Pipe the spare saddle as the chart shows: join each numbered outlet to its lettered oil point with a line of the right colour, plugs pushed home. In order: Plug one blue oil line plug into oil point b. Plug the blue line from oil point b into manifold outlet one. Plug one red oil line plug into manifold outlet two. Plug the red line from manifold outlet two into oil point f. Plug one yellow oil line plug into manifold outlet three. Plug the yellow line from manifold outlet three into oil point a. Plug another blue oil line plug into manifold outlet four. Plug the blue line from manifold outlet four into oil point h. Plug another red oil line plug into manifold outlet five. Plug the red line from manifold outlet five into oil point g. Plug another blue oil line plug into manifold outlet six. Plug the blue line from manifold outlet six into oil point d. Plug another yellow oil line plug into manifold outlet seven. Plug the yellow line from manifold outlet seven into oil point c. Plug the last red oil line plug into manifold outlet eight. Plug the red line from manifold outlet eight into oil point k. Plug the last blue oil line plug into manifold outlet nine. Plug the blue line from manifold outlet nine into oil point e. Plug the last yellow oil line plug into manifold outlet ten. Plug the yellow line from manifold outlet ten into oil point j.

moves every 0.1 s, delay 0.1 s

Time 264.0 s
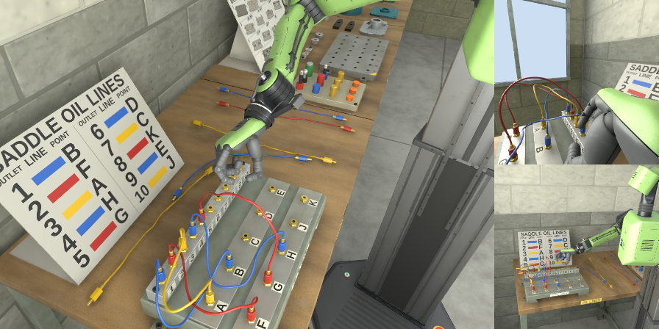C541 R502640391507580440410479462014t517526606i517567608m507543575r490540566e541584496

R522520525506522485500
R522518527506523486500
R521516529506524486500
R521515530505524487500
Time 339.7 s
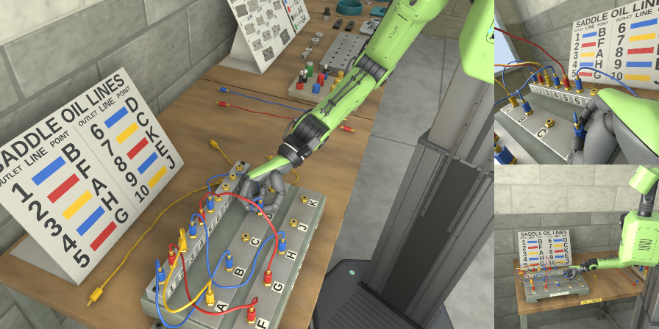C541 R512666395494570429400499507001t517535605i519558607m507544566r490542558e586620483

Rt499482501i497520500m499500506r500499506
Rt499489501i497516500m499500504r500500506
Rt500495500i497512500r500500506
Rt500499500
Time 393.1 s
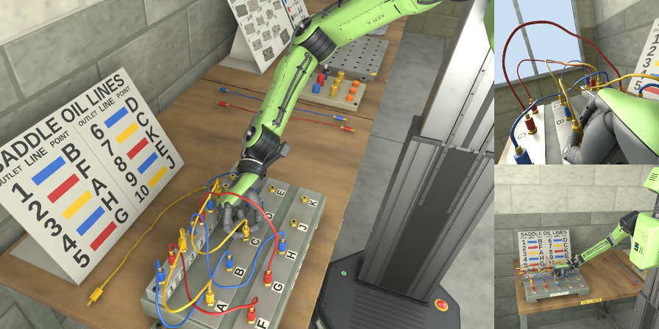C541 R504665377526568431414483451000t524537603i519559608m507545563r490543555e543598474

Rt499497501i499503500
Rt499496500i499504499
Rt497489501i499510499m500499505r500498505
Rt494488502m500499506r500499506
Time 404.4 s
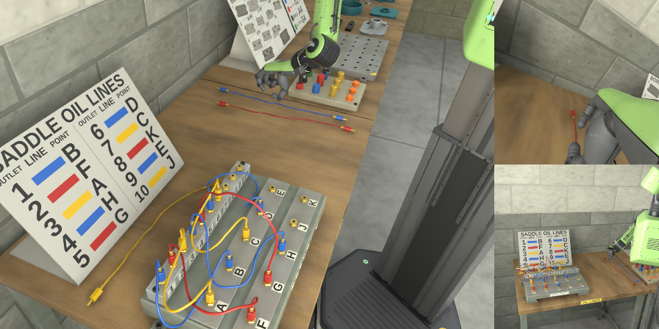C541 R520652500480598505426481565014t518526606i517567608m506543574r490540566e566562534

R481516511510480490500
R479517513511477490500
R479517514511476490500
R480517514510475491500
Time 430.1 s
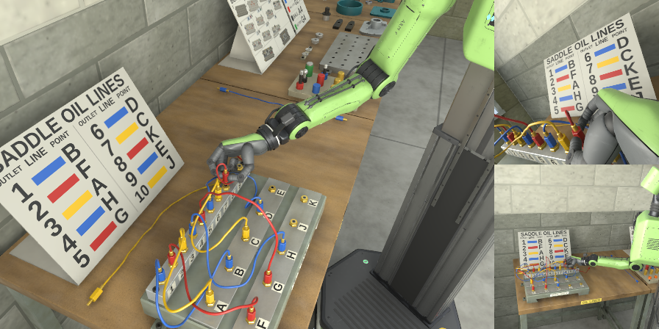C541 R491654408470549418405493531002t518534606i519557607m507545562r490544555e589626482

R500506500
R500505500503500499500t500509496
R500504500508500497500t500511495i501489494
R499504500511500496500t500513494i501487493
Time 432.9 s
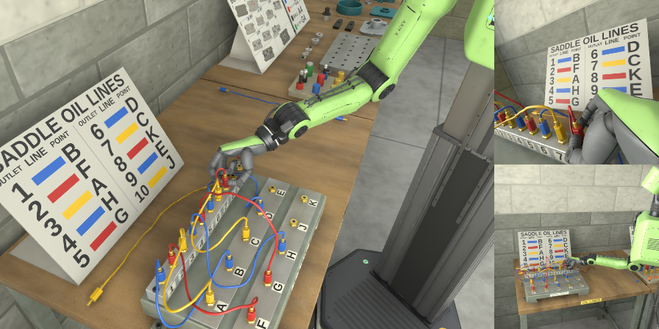C541 R492658408473566430404488526000t521536605i519558608m507545562r490544555e588626479

R502516505501500498500
R502515505
R501510504501501497500
R499505503
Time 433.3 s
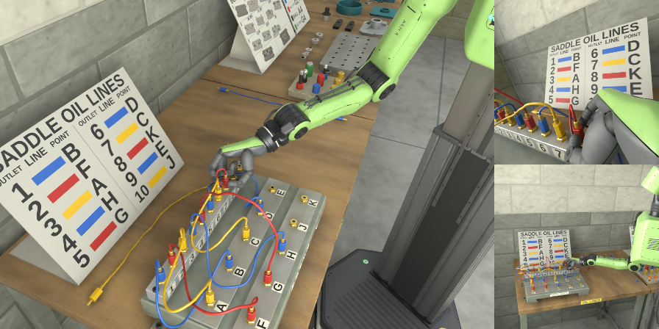C541 R492659408473566430404487525000t521537605i519558609m507545562r490544555e588626479

R499502502
R499501502
R499505502
R500510503
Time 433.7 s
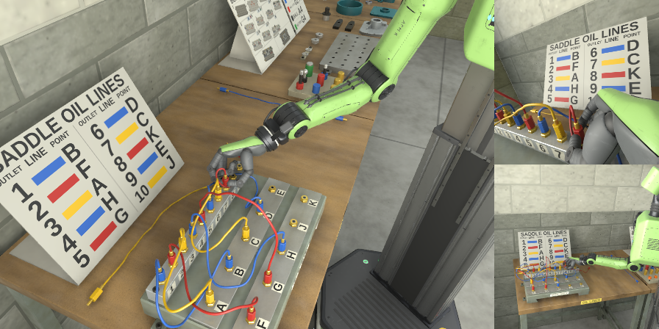C541 R492659409474567431404489526000t520536605i518558609m507545562r490544555e588627479

R502513503
R502515504
R501511503
R500507503
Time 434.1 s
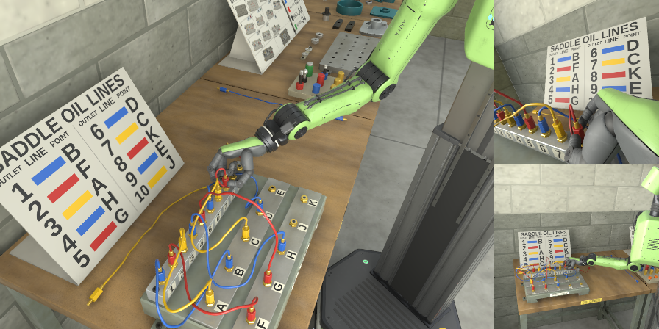C541 R492659408473566430404488526000t521536605i518558609m507545562r490544555e588626479

R500506503
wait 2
Rt499517491i504481487m500500501r500499501
R500506502t498507497i502492493m500499505r500498504
Rt497495502i499505498m500497508r500498506
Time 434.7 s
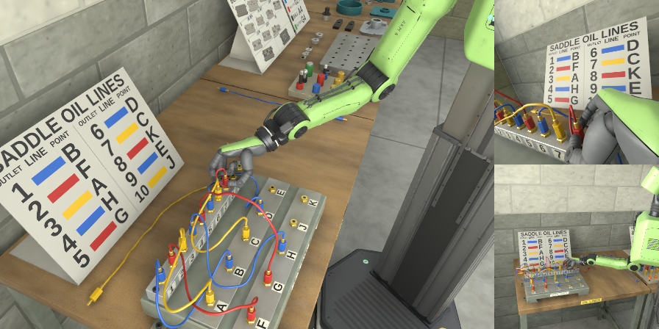C541 R492659409473566430404489526000t521536605i518558609m507545563r490543556e588626479

Rt497492501i499510499m500499508r501497508
Rt497491501i498510500m500500506r501497506
Rt498492501i499508501m500501505r500498506
Rt499497501i499503501r500500505
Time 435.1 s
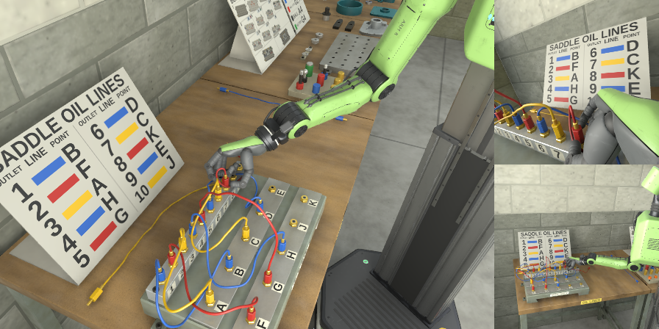C541 R492659409474567431404489526012t517528606i517567607m507544572r491539561e588626479

Ri500501500r499500506
R502503507t500501500
R506496519499501500500r499501506
R512493534i500499500r500503505
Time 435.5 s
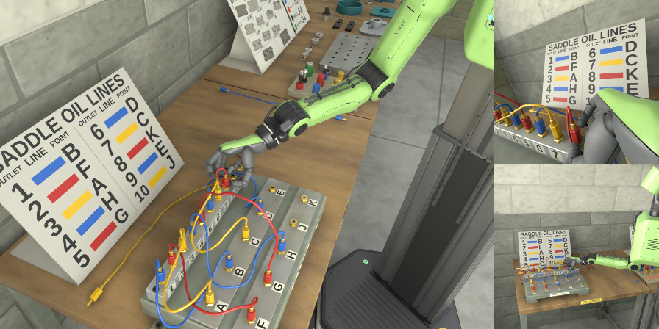C541 R492659411474568432404489526015t517526607i517569607m507544574r490538566e588626480

R517492547500499500500r500502502
R520495555501497500500r500501498
R521497559502494499500
R516501555507492498500
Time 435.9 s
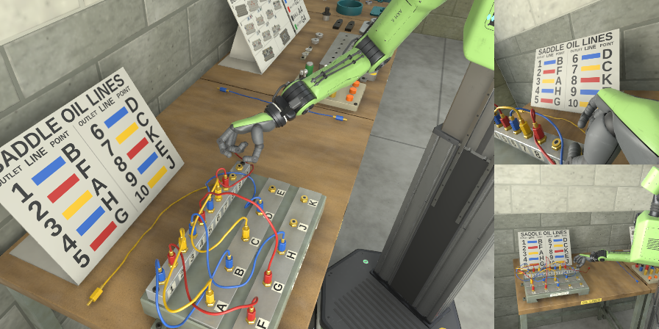C541 R499656432475569432403489524014t517526607i517568608m507544574r490541568e590617502

R507506547515490500500
R500510539522490503500
R496513533527491505500
R495514531528492505500
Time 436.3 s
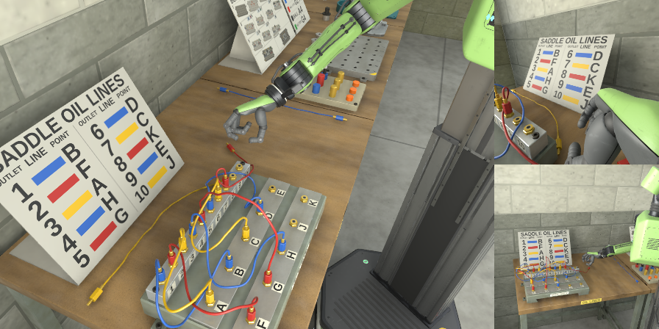C541 R502659452483583448402484507014t517527607i517568608m507544574r490541567e585598523

R495514531528492505500
R495513532528492504500
R495513533528492503500
R495512535528492502500
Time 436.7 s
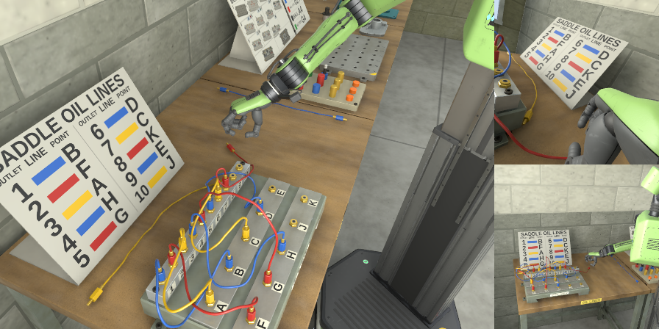C541 R500666467481597483403478486014t517527607i517568608m507544574r490541567e582595525

R496511535528492501500
R497510534527492500500
R497509532525493499500
R498507528521494498500
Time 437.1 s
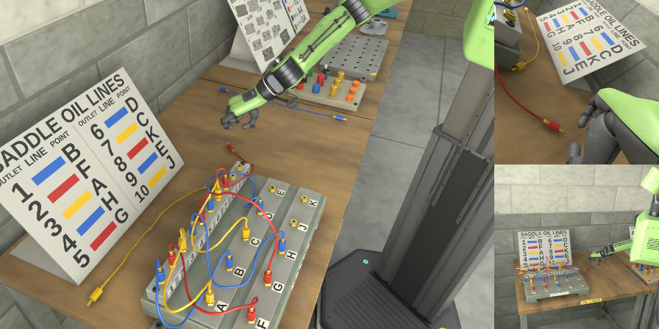C541 R498670483480596520406487467014t517527607i517568608m507544574r490541567e581594525

R499506522516495498500
R499503515511497498500
R500501507
hold
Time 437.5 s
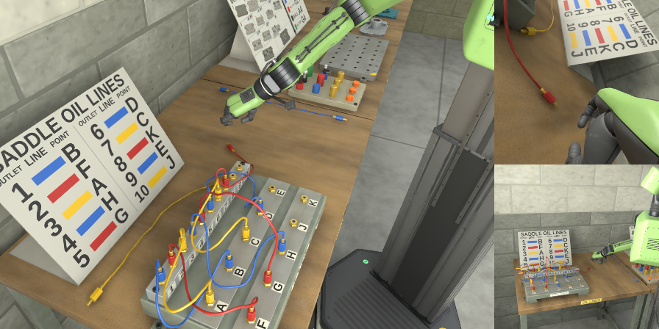C541 R497672493481590539408497460014t517527607i517568608m507544574r490541567e580594525

R500500499500500500500
hold
hold
B500500505
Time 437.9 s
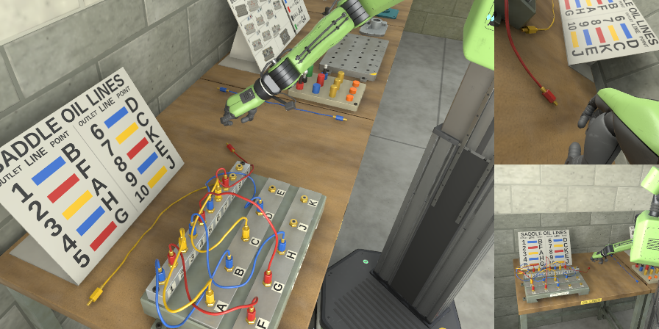C541 R497672493481590539408498460014t517527607i517568608m507544574r490541567e580595524

B500500519
B500500535
R500500498 B500500543
B500500536
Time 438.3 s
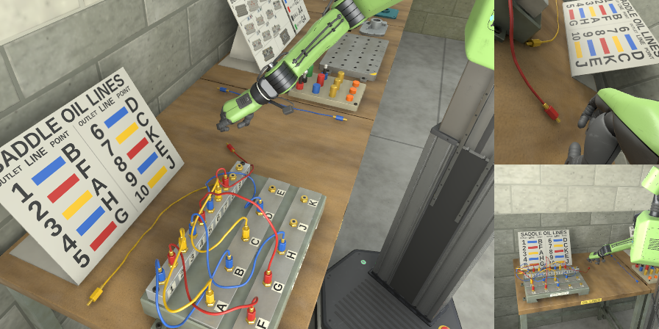C541 R494672483478590537411497454014t517527607i517568608m507544574r490541567e576595521

R500500499 B500500519
R501499502
hold
R500500501
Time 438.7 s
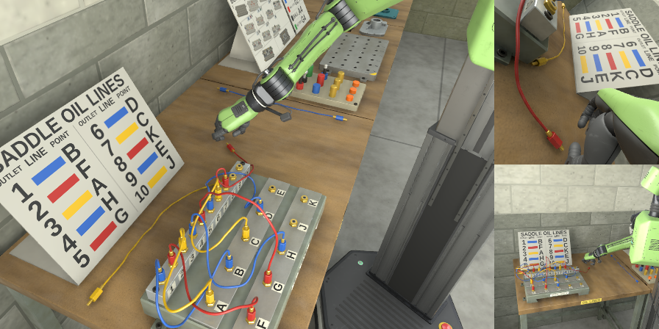C541 R491672475476590536414498449014t517527607i517568608m507544574r490541567e570595516

hold
hold
hold
hold
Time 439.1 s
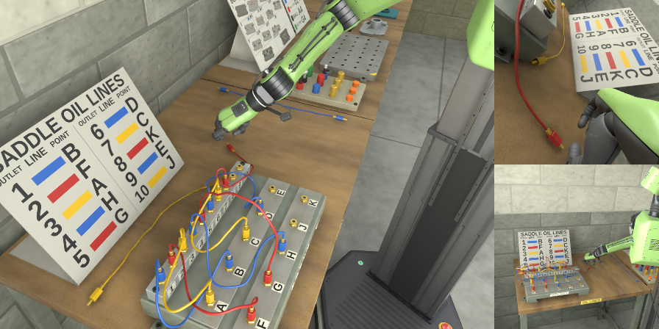C541 R491672475476590536414498450014t517527607i517568608m507544574r490541567e570595517

R502507499500499499500
R504515497
R503520496500499498500
R502520497
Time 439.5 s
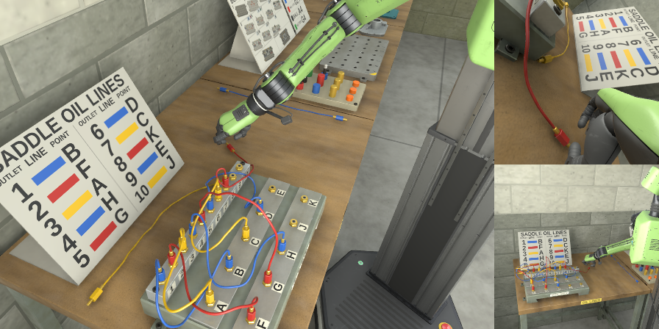C541 R492677475477590536414499449014t517527607i517568608m507544574r490541567e572598515

R501518499500499499500
R501514500
R500507500
R500502500500500500500
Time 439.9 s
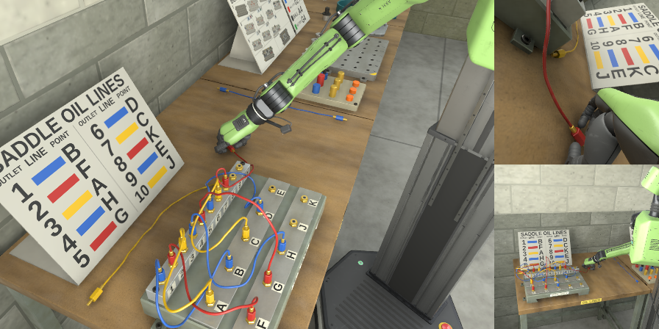C541 R493683474478591536415500448014t517526606i517567607m507544574r490541567e575604510

hold
Rt501500500i500500501
Rt501503500i500497501
Rt501504500i500496501
Rt501504500
R501503501t500503500i500495500
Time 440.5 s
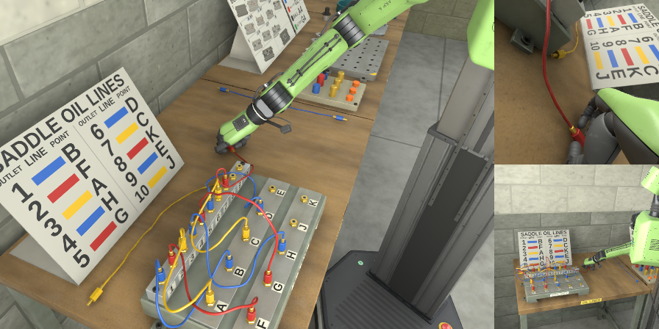C541 R493683474478591535415500448011t517529606i517566607m507544574r490541567e575604510

hold
Rt500502500i500495500
Ri500496501
Rt500502500i500496501
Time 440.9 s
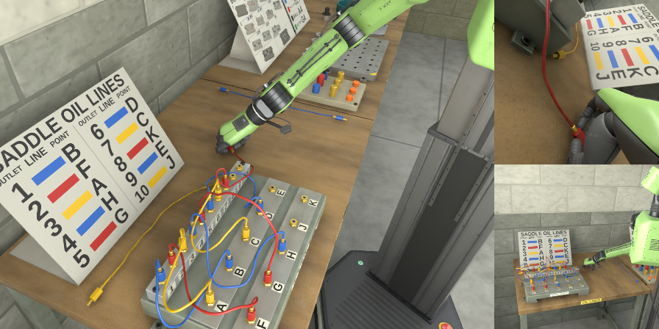C541 R493683473478591535415499448006t517532606i518562607m507544574r490541567e575604510

Rt500503500i500496501
Rt501499500i500499500
Rt501500499i500499499m500500498r500500498
Rm500500497r500500497
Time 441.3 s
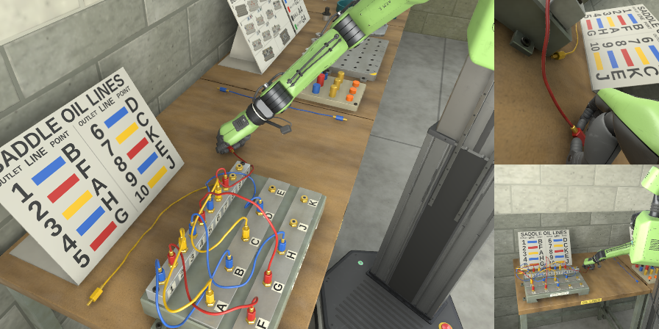C541 R493683473478591535415499448004t517533606i518560607m507544574r490541567e575604510

Rt500502500i500498500m500500497
Rm500500497r500500497
hold
Rm500500497r500501497
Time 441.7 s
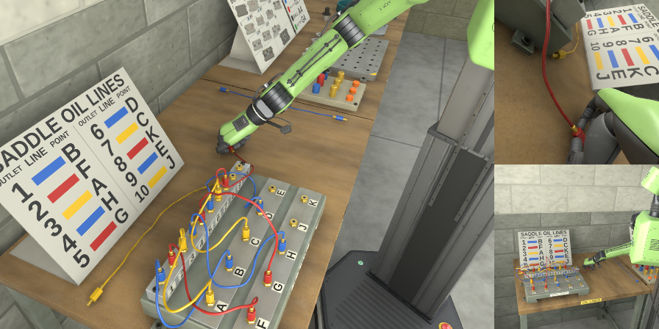C541 R493683473478591535415500448004t517533606i518560607m507544571r490541563e575604510

hold
R500502502501499500500
R500502502502494501500
R501502502504487502500
R501502502506480504500
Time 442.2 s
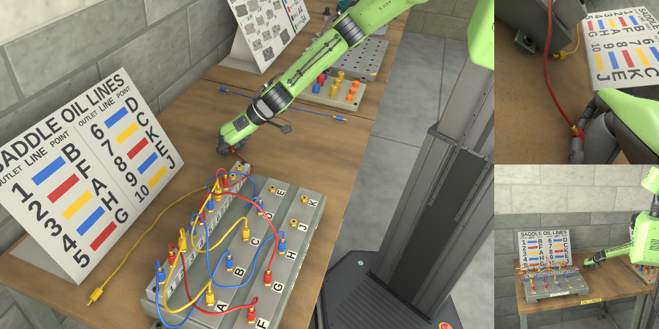C541 R493683473476590535417499444003t517533606i518560607m507544568r490542560e575604510

R501502502506476505500
R501502501507474507500
R501503501507473508500
R502503501506473510500
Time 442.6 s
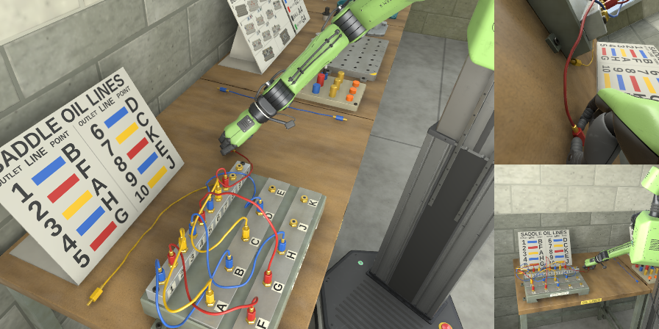C541 R492683473458585532439500421003t517533606i518560607m507544568r490542560e575601514

R502503502506473511500
R502503502505475513500
R502503502504477514500
R502503502503481513500
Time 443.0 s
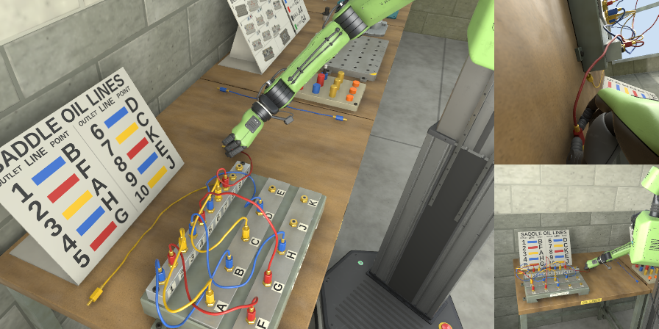C541 R491683473434573517474499403003t517534606i518560607m507544568r490542560e576599515

R502503502502486511500
R502502502502492507500
hold
hold
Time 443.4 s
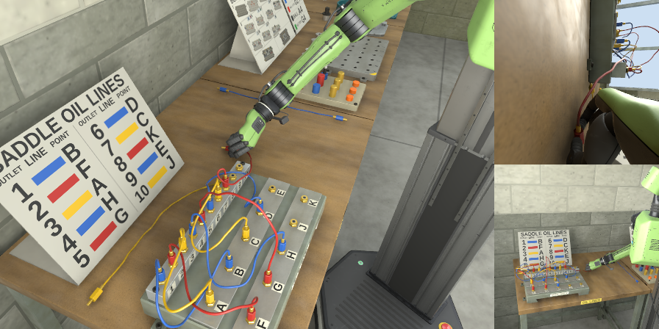C541 R491682472421562503495500400003t517534606i518560607m507544568r490542560e577601514

Rt501503499i501496499
R501499502500500499500t502509496i502490495
R502487504501497496500t502516492i503484491m500500499r500500499
R504475503502495493500t503519489i504482489m500500497r500501497
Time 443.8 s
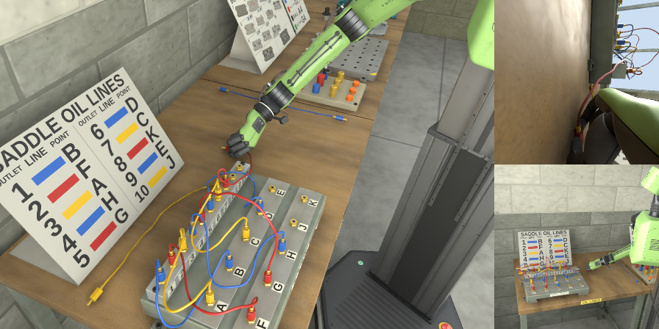C541 R491682472421562503496500400002t517534606i518559607m507544568r490542560e577600515

R513473486499496490500t502518490i503484490
R525478467494499487500t502514493i502487493m500500497r500501497
R534482457490504485500t502509495i502491496m500500497r500501498
R537484456487508483500t502511494i502490495m500501498r500501498
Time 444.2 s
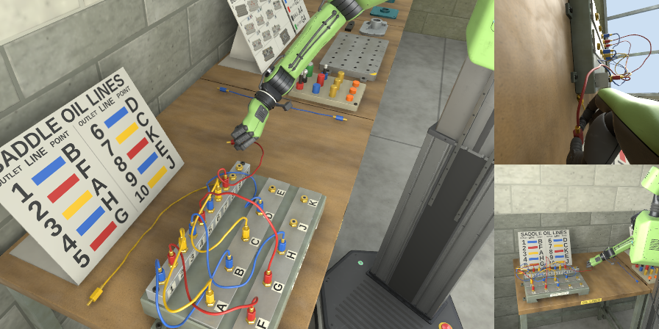C541 R497673467431572498500498400002t517534607i518558607m507544565r490543557e573588523

R536486459485512482500t502514492i503488493
R533486463485515481500t502515491i503486491m500501499
R528486467485516482500t502517490i502485490
R523487470484516483500t503518489i500483489
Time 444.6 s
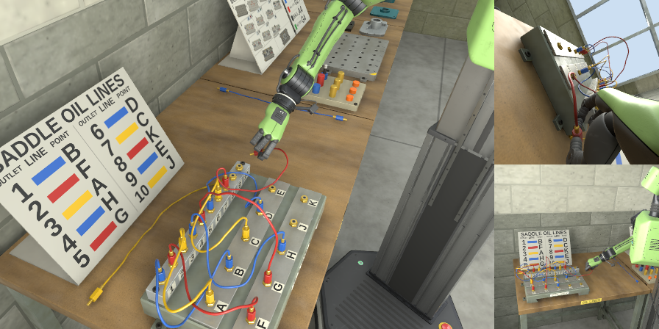C541 R513667449451587492480480404002t517534606i523558608m507545563r490544556e576587524

R518487472484516484500t503520488i504482488
R515486474484516484500
R513486475484517484500
R512486476483517484500
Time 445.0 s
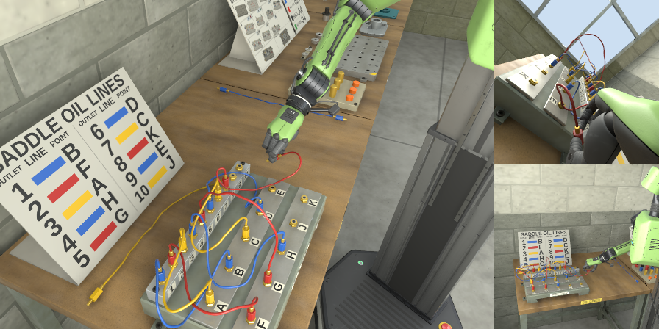C541 R523662436470593481452468419003t517534607i519558608m507545562r490544555e581592523

R512486476483517484500
R512487477484517485500
R511487478484516485500
R510486479483516485500
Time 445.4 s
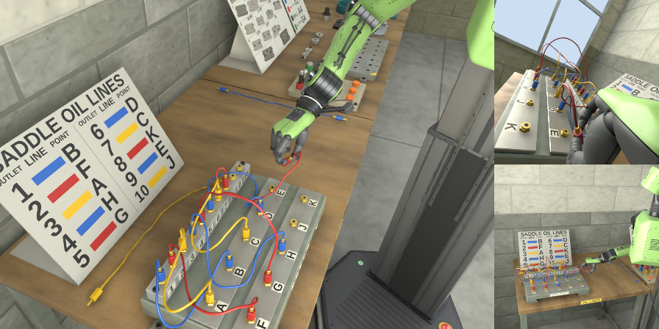C541 R528656425485592464425465443003t517534607i519558608m507545562r490544555e587599519

R509486480483516484500
R509486481483516484500
R509486481483516484500
R509486482483515484500
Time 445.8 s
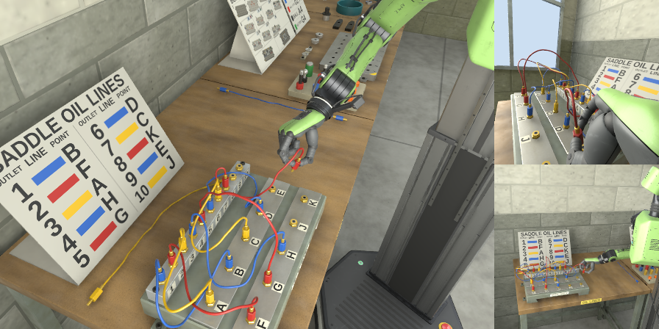C541 R533649416494583444408474472003t517534607i519558608m507545562r490544555e595606513

R509488483482515484500
R508493485483514485500t503518489i503484489
R507510490487511489500t503519488i503483488
R505527495492507493500t502515491i502487491
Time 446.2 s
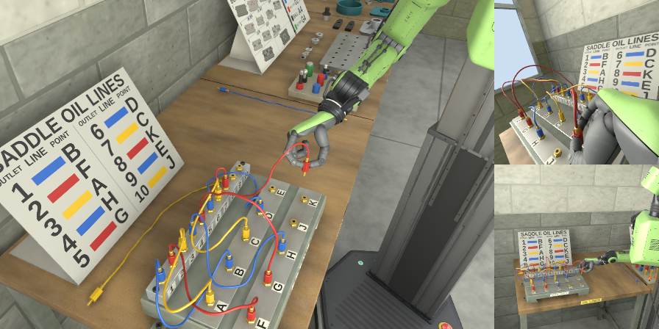C541 R537644408497567425400493498003t517534607i519558608m507545562r490544555e605613505

R503534499496504496500t501511494i501491494m500500499r500500499
R501529500499502499500t502509495i500492495
R500517501t502511495i499490494
Rt502509496i501491496m500500501r500500501
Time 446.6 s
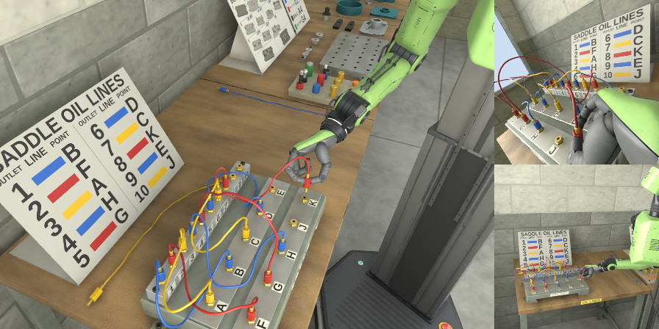C541 R538656406495561421400500506003t517534606i519559608m507545562r490544555e613617498

hold
hold
R500500499507498501500t502510495i501491495
R499501498514497502500
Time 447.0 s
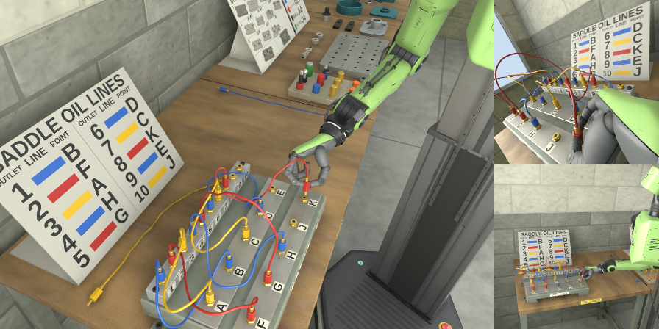C541 R538657407495561421400500506003t518534607i519558608m507545563r490544556e613617498

R500500498517496502500
R501500499516495501500
R501502500510497501500
R501505501504499500500
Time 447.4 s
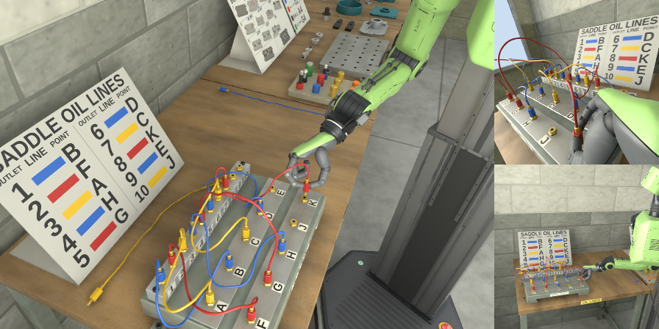C541 R538658407498577436400497500003t518534607i519558608m507545563r490544556e612619494

R501506501
R500505500500500500500
R500506499
R500507499
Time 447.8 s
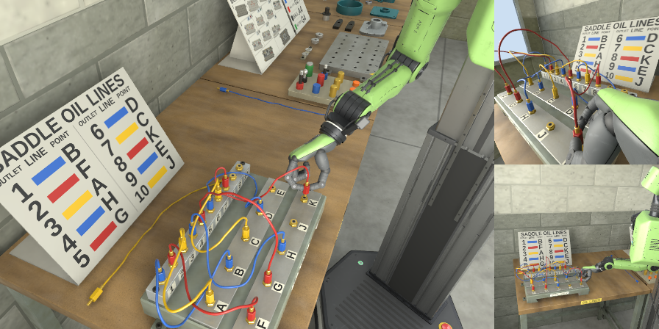C541 R538660407498579439400497499003t518534607i519558608m507545563r490544556e613620493

R501508500
R501509502t501511494i501490494
R501510502t501513493i502488493
R501510502t501515492i503486492
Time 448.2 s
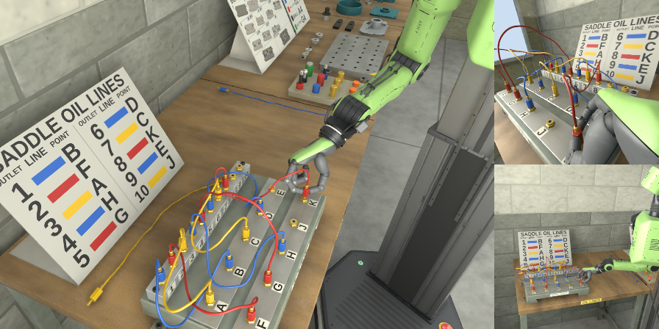C541 R538663407498579438400496498003t519534606i518558608m507545563r490544556e613620492

R502510502t501517491i504484490
R502511502t501519490i504483489
R502512502t500521488i504481487
R502512502501500499500
